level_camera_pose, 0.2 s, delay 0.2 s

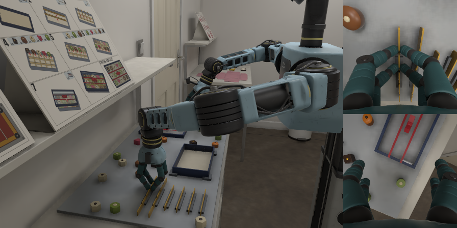R 100 419 1327, -41 91 -8, -20 0 98, 112, tips 19 -66 131, 19 66 131, -19 66 131, -19 -66 131. L -57 513 832, 0 100 0, 97 0 -23, 1, tips 19 7 132, 19 -10 131, -19 -9 131, -19 7 131. Base. Camera 1364, 0 32 95, 100 -1 0
R525605582459591492480500598112t500500500i500500500m500500500r500500500 L486628458500600500597500477001t500500500i500500500m500500500r500500500 B500500500

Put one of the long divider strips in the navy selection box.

L490619466500600500597500477000t500484491i500523487m500523487r500480488
